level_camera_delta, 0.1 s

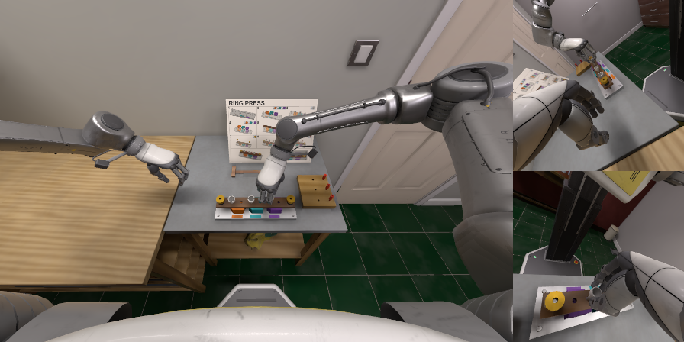R 50 511 315, 0 100 -1, -57 0 -82, 16, tips 16 34 134, 25 66 136, 7 66 135, -11 47 60. L -293 485 364, 0 100 0, -100 0 -1, 35, tips 14 -25 134, 26 -77 135, 7 -76 135, -11 -43 71. Base. Head 0 50. Camera 607, 0 77 64, 100 0 0

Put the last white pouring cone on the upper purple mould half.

R500505500500500500485t499511497i499492498m499496498r500500500 L500500500500500500499t500500500i500500500m500500500r500500500 B500500500
